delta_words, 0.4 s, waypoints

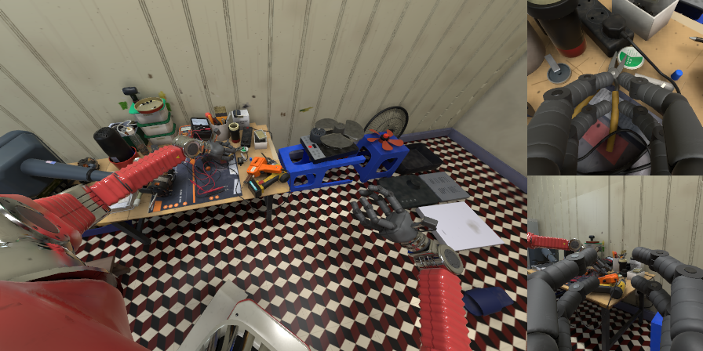R 289 431 270, -71 -30 63, 67 -3 74, 36, tips 18 -26 147, 18 26 147, -18 26 147, -18 -27 147. L -155 570 611, 51 64 58, 75 0 -66, 4, tips 18 10 147, 18 -10 147, -18 -11 147, -18 12 148. Camera 956, 0 77 63, 100 0 0

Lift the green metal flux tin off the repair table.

R right 0 open 1i500500500m500500500r500500500 L left 16 down 1 near 13 open 2t500502500i500499500m500501500r500499500
